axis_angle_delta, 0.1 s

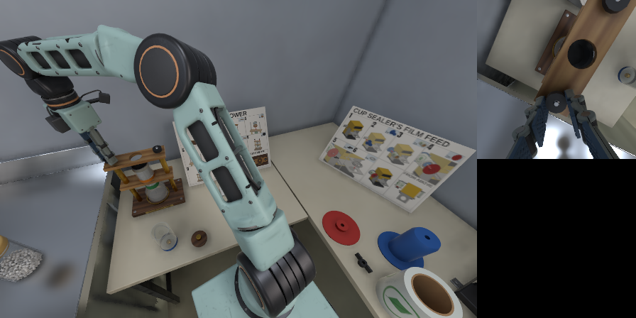R 535 276 283, 0 0 -100, -82 -57 0, 28. Base. Camera -9 96 668, 61 -34 -71, -48 -88 0

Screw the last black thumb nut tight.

position: 0.0 -0.2 0.0; rotation: -0.03 -0.01 -1.00 27.5; gripper: 1.8
base: 0.0 0.0 0.0
